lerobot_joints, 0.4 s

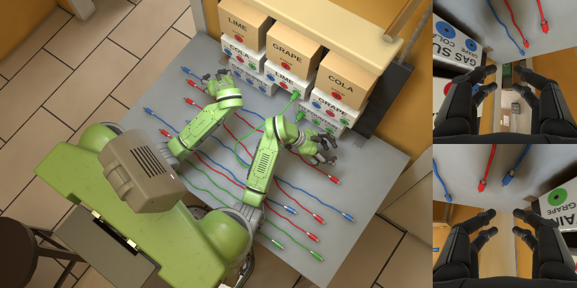R joints -15 -16 69 61 -6 -118 12, 562 -258 120, 36 -65 -67, 87 49 0, 28, tips 19 -22 147, 18 22 146, -18 22 147, -18 -22 147. L joints -19 -22 83 59 -3 -125 12, 549 222 175, 41 61 -68, -83 56 0, 28, tips 18 22 147, 18 -22 147, -18 -22 147, -18 22 146. Torso joints 625. Base. Camera -9 -361 1571, 24 28 -93, 60 -79 -9
{"right_j1.pos": -14.7, "right_j2.pos": -16.2, "right_j3.pos": 69.0, "right_j4.pos": 61.4, "right_j5.pos": -6.4, "right_j6.pos": -118.2, "right_j7.pos": 12.4, "right_grip.pos": 22, "right_thumb_x.pos": 18.8, "right_thumb_y.pos": -22.4, "right_thumb_z.pos": 147.0, "right_index_x.pos": 18.4, "right_index_y.pos": 21.9, "right_index_z.pos": 146.1, "right_middle_x.pos": -18.4, "right_middle_y.pos": 21.6, "right_middle_z.pos": 146.6, "right_ring_x.pos": -18.4, "right_ring_y.pos": -21.6, "right_ring_z.pos": 146.6, "left_j1.pos": -19.4, "left_j2.pos": -21.6, "left_j3.pos": 82.8, "left_j4.pos": 58.7, "left_j5.pos": -2.8, "left_j6.pos": -124.6, "left_j7.pos": 12.0, "left_grip.pos": 22, "left_thumb_x.pos": 18.4, "left_thumb_y.pos": 22.0, "left_thumb_z.pos": 146.7, "left_index_x.pos": 18.4, "left_index_y.pos": -22.0, "left_index_z.pos": 146.9, "left_middle_x.pos": -18.4, "left_middle_y.pos": -21.5, "left_middle_z.pos": 146.8, "left_ring_x.pos": -18.4, "left_ring_y.pos": 21.8, "left_ring_z.pos": 146.5, "t1.pos": 625.0, "forward.pos": 0.0, "left.pos": 0.0, "turn_left.pos": 0.0}

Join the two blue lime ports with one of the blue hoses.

{"right_j1.pos": -13.9, "right_j2.pos": -4.0, "right_j3.pos": 67.1, "right_j4.pos": 47.4, "right_j5.pos": 1.1, "right_j6.pos": -131.8, "right_j7.pos": 33.5, "right_grip.pos": 22, "right_thumb_x.pos": 18.8, "right_thumb_y.pos": -22.0, "right_thumb_z.pos": 146.5, "right_index_x.pos": 18.4, "right_index_y.pos": 21.6, "right_index_z.pos": 146.1, "right_middle_x.pos": -18.4, "right_middle_y.pos": 21.2, "right_middle_z.pos": 146.1, "right_ring_x.pos": -18.4, "right_ring_y.pos": -21.2, "right_ring_z.pos": 146.1, "left_j1.pos": -5.2, "left_j2.pos": -6.5, "left_j3.pos": 74.6, "left_j4.pos": 43.8, "left_j5.pos": -1.8, "left_j6.pos": -125.3, "left_j7.pos": 23.7, "left_grip.pos": 22, "left_thumb_x.pos": 18.4, "left_thumb_y.pos": 22.4, "left_thumb_z.pos": 147.3, "left_index_x.pos": 18.4, "left_index_y.pos": -21.7, "left_index_z.pos": 146.8, "left_middle_x.pos": -18.4, "left_middle_y.pos": -21.8, "left_middle_z.pos": 146.9, "left_ring_x.pos": -18.4, "left_ring_y.pos": 22.1, "left_ring_z.pos": 146.6, "t1.pos": 625.0, "forward.pos": 0.2, "left.pos": 0.0, "turn_left.pos": 0.0}
